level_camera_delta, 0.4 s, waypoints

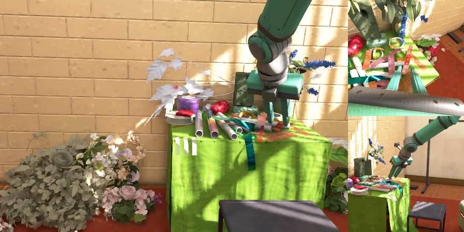R 308 219 804, 35 79 51, 82 0 -57, 31. Camera 257, 1 26 96, 100 -3 0

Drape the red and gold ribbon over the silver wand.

R503521508
